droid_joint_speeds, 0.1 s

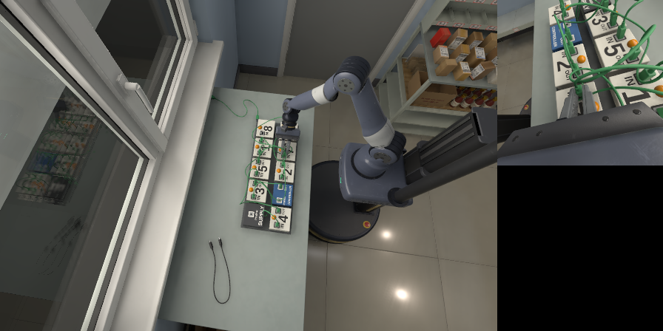R joints 24 50 95 46 66 -145, 455 -14 842, 1 71 -70, 100 0 1, 12. Torso joints 477. Base. Camera 555 520 1935, 5 -38 -93, -99 -13 -1

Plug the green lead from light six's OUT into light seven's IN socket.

[0.00, 0.08, -0.01, 0.02, -0.05, -0.06, 1.00, -0.001, 0.000, 0.000, 0.00]
